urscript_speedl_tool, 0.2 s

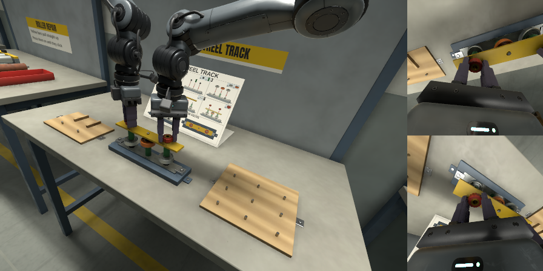R -68 287 473, 0 100 0, -97 0 -25, 30. L -201 289 546, 0 100 0, 56 0 -83, 30. Base. Camera 1255, 7 49 87, 99 -14 0

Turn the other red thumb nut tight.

speedl(in_tool([0.000, 0.001, 0.000, 0.05, -0.02, 1.74]), a=5) # right
rq_move(143) # right
speedl(in_tool([0.000, 0.000, 0.000, -0.03, -0.02, 1.78]), a=5) # left
rq_move(145) # left
set_base([0.000, 0.000, 0.00])
